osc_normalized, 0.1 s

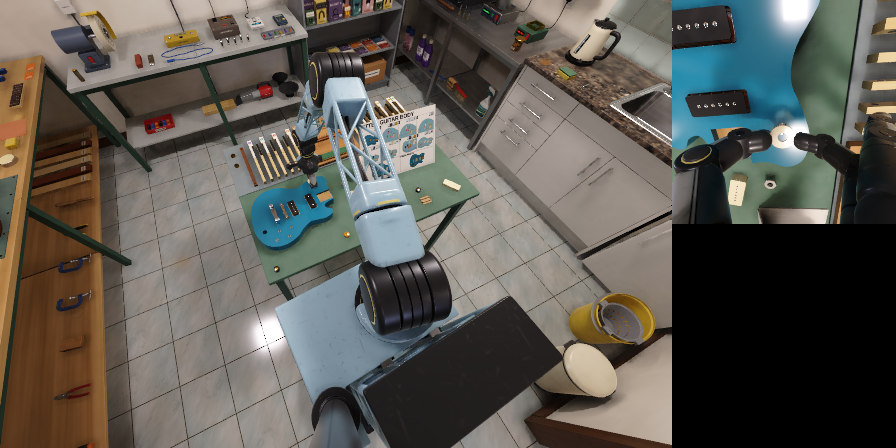R 793 -115 74, -2 0 -100, 99 -17 -2, 25, tips 0 -27 158, 30 114 166, 0 22 160, -30 116 164. Camera -1 172 1118, 43 -23 -87, -48 -88 0

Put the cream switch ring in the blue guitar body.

[0.000, 0.000, 0.000, 0.000, 0.000, 0.000, 0.71, 0.000, 0.000, 0.000, 0.000, 0.000, 0.000, 0.000, 0.000, 0.000, 0.000, 0.000, 0.000]
